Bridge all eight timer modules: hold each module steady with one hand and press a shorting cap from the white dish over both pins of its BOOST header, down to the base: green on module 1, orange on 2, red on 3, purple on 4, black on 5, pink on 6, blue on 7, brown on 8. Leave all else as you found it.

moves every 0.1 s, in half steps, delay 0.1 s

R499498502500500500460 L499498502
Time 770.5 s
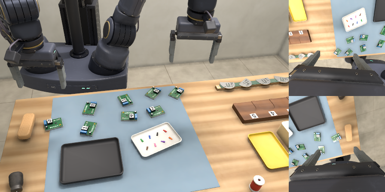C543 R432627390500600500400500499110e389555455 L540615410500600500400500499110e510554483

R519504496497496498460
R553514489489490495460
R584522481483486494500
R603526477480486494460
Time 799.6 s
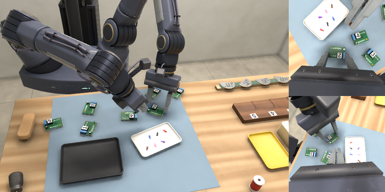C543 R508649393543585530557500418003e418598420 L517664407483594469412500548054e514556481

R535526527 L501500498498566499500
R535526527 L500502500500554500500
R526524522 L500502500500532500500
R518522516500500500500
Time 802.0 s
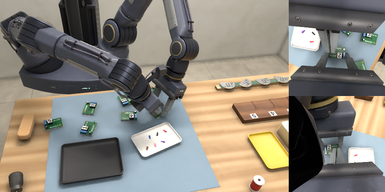C543 R518659400544585530557500418003e424603421 L518664406471593479442500582054e518559476

R498510503
R499508502
R499506502
hold
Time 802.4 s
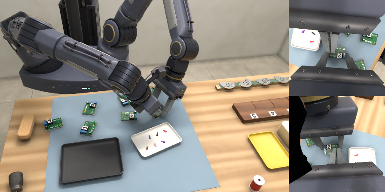C543 R518660400544585530557500418003e424604421 L518664406471594479442500582054e518559476

hold
hold
hold
hold
R499504502500500500510
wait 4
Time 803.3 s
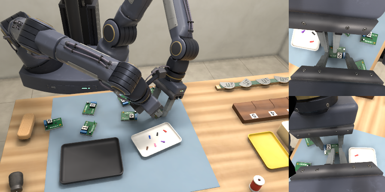C543 R518661400544585531557500418013e424604421 L518664406471593479443500582054e518559476

hold
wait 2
R494482501
R491466499 L498500503500498500500
R479458489 L496498502500490500500
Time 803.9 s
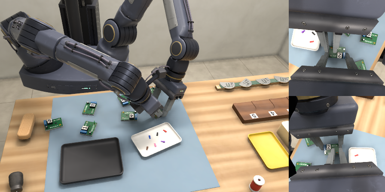C543 R517658400544585531557500418013e424602421 L518664406471593479442500582054e518558476

R466458478499500502500 L496494502500480500500
R458462473 L495494504500456500500
R459470476 L497496505500434500500
R459476478 L497498505500430500500
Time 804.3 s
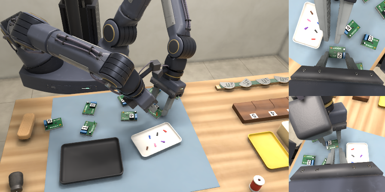C543 R511650395543585530557500418013e418598420 L518664407477593473424500565054e515556480

R464478479 L495498504500436500500
R469482482 L495498504501444498500
R472484484 L494496501500448500500
R477488488 L494496501500454500500
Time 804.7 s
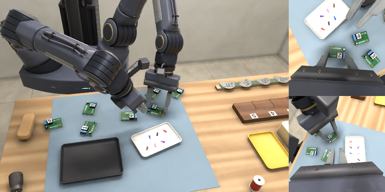C543 R504647391543585530557500418013e415597419 L517664407490594466404500529054e512555483

R480490490 L496498502500458500500
R484492492 L496500502500460500500
R485492493 L496498502500460500500
R487492494 L496498502500460500500
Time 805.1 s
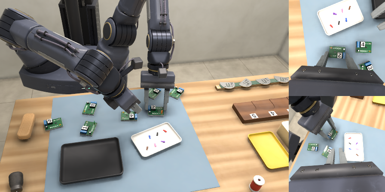C543 R500644388543585530557500418013e412596418 L516664407503594465400500493054e510554484

R489492495 L497498501500460500500
R492496497 L496498500500462500500
R496498500 L496498500500466500500
L496502502498476499500
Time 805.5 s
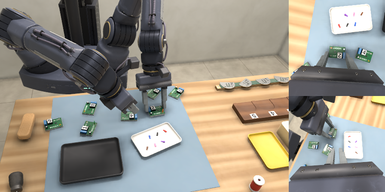C543 R498644386543585530557500418013e411596417 L516664407513594467406500465054e511554483

R496498502 L498504503498484499500
L499502502500492500500
hold
hold
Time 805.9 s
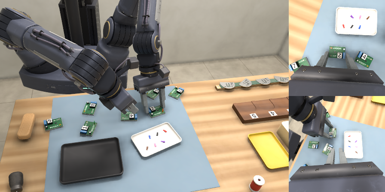C543 R498643386543585530557500418013e411595417 L516664407516593468410501456054e511555482

L497500501500500500512
R499498502
hold
hold
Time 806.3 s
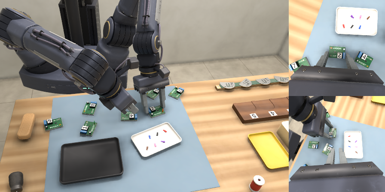C543 R498643386543585530557500418013e411596417 L516664407516594469410501455062e511555481

L499498502
hold
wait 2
L498482503
R499494502496498500500 L497464505499498502500
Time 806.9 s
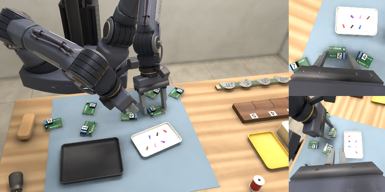C543 R498643386543585530557500418013e411596417 L516663407516594469410501456066e510554482

R501474498486486496500 L497450508493488510500
R505454496473470494500 L500440512488474523460
R518460495458454492500 L505440515483462534460
R530478494447442490500 L508444517482454543460
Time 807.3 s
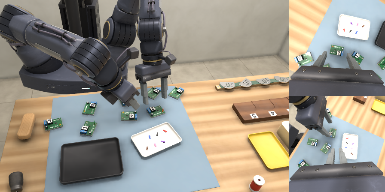C543 R499637385542588524569487429013e413594419 L516653409510593464418487444066e507553492

R540498493443436492500 L510452518483450548500
R543510492444436497500 L511460517483450551460
R545522493445434500500 L512466515487450553471
R544528495446436503500 L511474517488452555500
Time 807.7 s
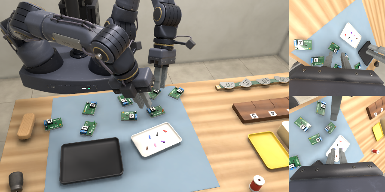C543 R508638384538592506591464479013e421594424 L519643412492588453454455424026e502553504

R544536495446434506500 L509476515491452558500
R544542495449434510500 L511476517495452563500
R544550495449436512500 L512480515499452568500
R540552497452442514500 L510484514500456569500
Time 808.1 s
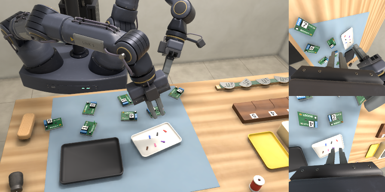C543 R519648382534593485586476544013e431598429 L522638416471575441516443420013e501553506

R532554499460448514500 L510486511501458568500
R522550500470458514500 L509490508503464562500
R510536499480472509500 L504494505504476545500
R503522502488486504500 L502498504503486528500
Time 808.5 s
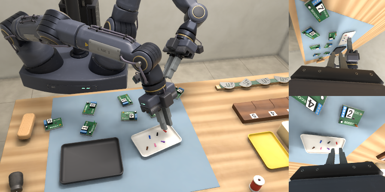C543 R525658382531591474570496572013e436602431 L524636417458561433556459428013e503553501

L498498503503494514500
hold
R497498501500500500500
hold
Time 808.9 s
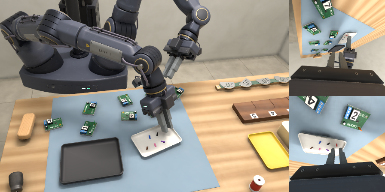C543 R525660381531591472567500574013e436602431 L524636418455558432563466430013e504553498

R498500503
R498498503
hold
L499498502
hold
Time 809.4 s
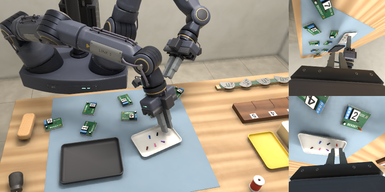C543 R525660381531591472567500574013e436602431 L524636418455558432563466430013e504553498

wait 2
R498510503500498500500
R500518504500496500487
R500516504
R499508502
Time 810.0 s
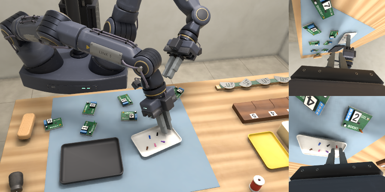C543 R525663382531591473566500575013e436603431 L524636418455558432563466430013e504553498

hold
hold
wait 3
R499490502
R498476503501502498500
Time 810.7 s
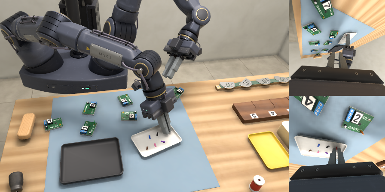C543 R525663382532591473565500576004e436603431 L524636418455558432563466430013e504553498

R493456510513516494500 L497498501499498502500
R489444517529536488500 L496500500500498504500
R483448530545556486500 L493504496501496510500
R477460540555568485500 L490506489501494513500
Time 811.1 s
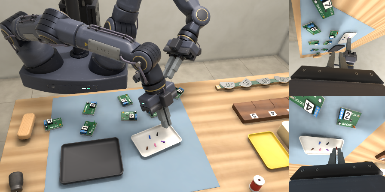C543 R524654384533592481578485560004e434600431 L524637417454557431564468431013e505553496

R474474543559572490500e475494484 L487508487503494514500
R472480546561574494500 L485510483502492516500
R474490547562574500500 L483514479501492517500
R472494546562572504500 L481516478502494518500
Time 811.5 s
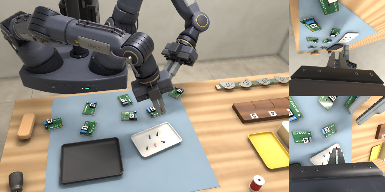C543 R519649392534594501594466508004e430598428 L522638414452553430570475433013e507553492

R476498541557566508500 L480516475504494517500
R479498536551560509500 L479514474502494516500
R486498525538544508500 L483512479501496510500
R491500513524528506500 L485510486501496506500
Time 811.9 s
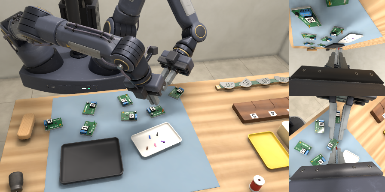C543 R514649401536590524582482445004e423597424 L517643408449548429576487437013e511554483

R496500507512512503500 L491506492
hold
R499498502500500500500
hold
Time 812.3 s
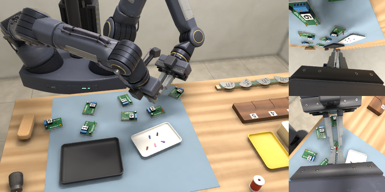C543 R514649402537589529577488437004e423597423 L516644406449547428577488438013e511555482

hold
R497498501
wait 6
L492502495
L489506488499500502488
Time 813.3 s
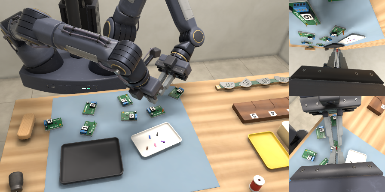C543 R514649402536589529577489437004e424598424 L516644406449547428577488438013e511555481

L490506489
hold
L497498501
hold
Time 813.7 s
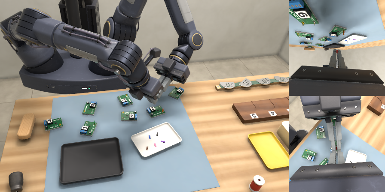C543 R514649402537589529577488437004e424598424 L515645404449546428577489438004e512555479

hold
hold
hold
R498498503500500500510
R498498503500500500509
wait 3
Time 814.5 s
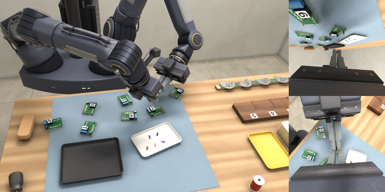C543 R514649402536589529577489437014e424598424 L515645404449546428577489438003e512555479

hold
R496494500500500500540 L500496504
R492486497500500500540 L504492512
R481476500500504500540 L504486527506504494500
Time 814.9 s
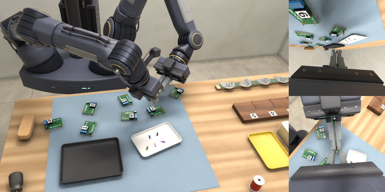C543 R513648402536589529577489437013e423597424 L515645405449547428577489438003e511555480

R463466502503512499540 L499478542514510485500
R444468513506520499540 L478480555522516476500
R428484530510528499537 L455490559531520467500
R420506543513532499500 L434502557536526464500
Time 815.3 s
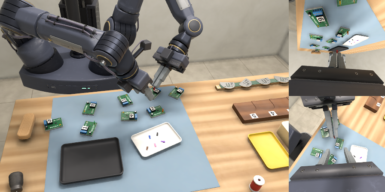C543 R505643404540588527569490429053e414589422 L512642414450561439570488430003e507553492

R422526550514532497500 L425512549539528466500
R436542551513530499500 L428524541540528468500
R451554547510526499500 L434536531534526474500
R472552536508518498500 L448540521525520483500
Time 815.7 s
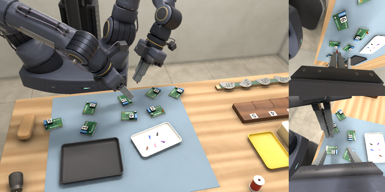C543 R489651415548584524548497412069e390576424 L495647424460588473549496413003e504554504

R488544523507510500500 L465534510517512489500
R499528513504504500500 L483522504508506495500
L494508501
hold
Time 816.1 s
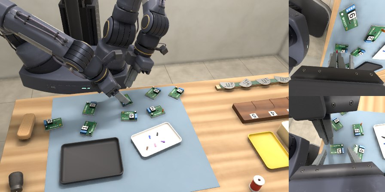C543 R487658418550583524544500410069e389577423 L491652425463591482544500410003e506553499

hold
hold
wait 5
R497508501498502499500
R497518501 L496502502
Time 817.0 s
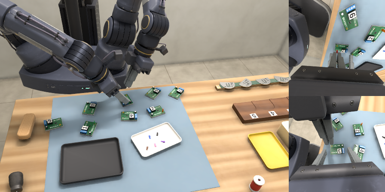C543 R487658418549583525544500410069e389577423 L491652425463591482544500410003e506553499

R499524502 L491516499
R499524502500500500474 L486528496499502497500
R497516501 L488524497
R497508501 L493514500
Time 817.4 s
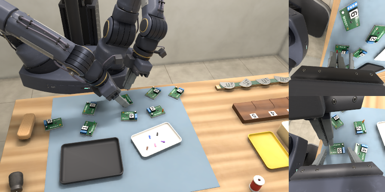C543 R487663418550583524543500410069e390579422 L489656424463591483543500410003e507553496

hold
L499502502
hold
hold
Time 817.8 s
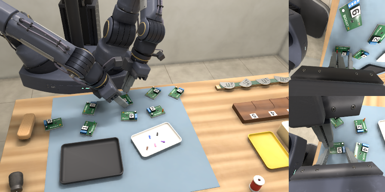C543 R487664418550583524543500410054e390580422 L489658424464592482543500410003e507553494

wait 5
L497500501
L497504501
L497508501
L499510502
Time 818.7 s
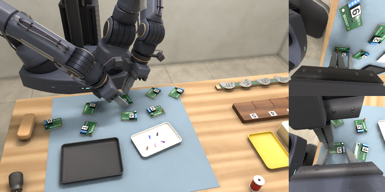C543 R487664418550583524543500410054e390580422 L489659424464592482543500410003e507553493

L498510503
L498510503
L499508502
L499504502502500501500
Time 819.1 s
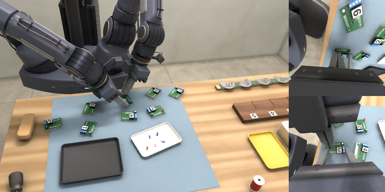C543 R487664418550583524543500410054e390580422 L488660424464591482543500410003e508553491

hold
hold
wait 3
R499498502500500500512 L499504502498500499510
hold
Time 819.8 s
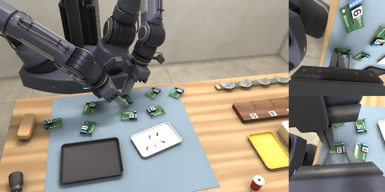C543 R487664418550583524543500410054e390580422 L489660424463591482543500410003e508553491

hold
hold
hold
hold
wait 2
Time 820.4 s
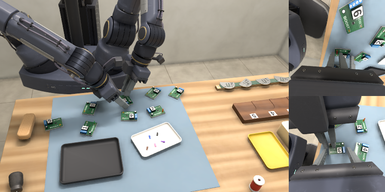C543 R487664418550583524543500410066e390580422 L489661424463591482543500410013e508553491

R496484502 L499482502
R494466498 L502464501501500498500
R488448492500498496500 L513448492499506490500
R485436483502496489460 L525440476498512477500
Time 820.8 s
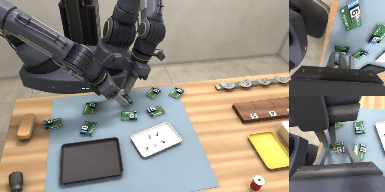C543 R487659417550583524543500410066e389578423 L489656424464592483543500410013e507553494

R479434470503492485460 L538446448497518467500
R474436459503490481460 L552458424498524458500
R473446454504490479500 L558480411501526455500
R474454452504490479460 L561492406501528455500
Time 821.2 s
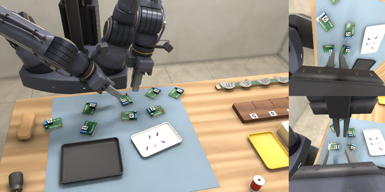C543 R482645410558576529548496412046e379578422 L499646410487598485527489404013e508553492

R477462451504490479500 L561504406502528456500
R477466451502492478500 L560514408505528456500
R478468450504492476500 L558524407508528455500
R478472450504490476500 L555532412509526456500
